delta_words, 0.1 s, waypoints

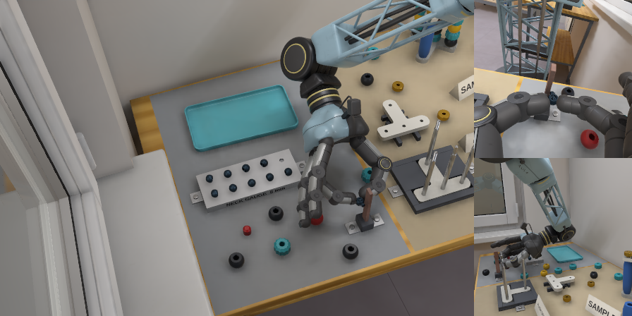R 145 872 586, 25 36 -90, -93 -16 -32, 7, tips 0 -16 158, 30 96 176, 0 15 160, -30 95 176. Base. Camera 1715, -6 78 62, 100 8 0

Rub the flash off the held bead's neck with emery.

R left 2 down 6 away 2 tipaway 1 close 7t500509495i500501500m500485491r500501499 B500500500
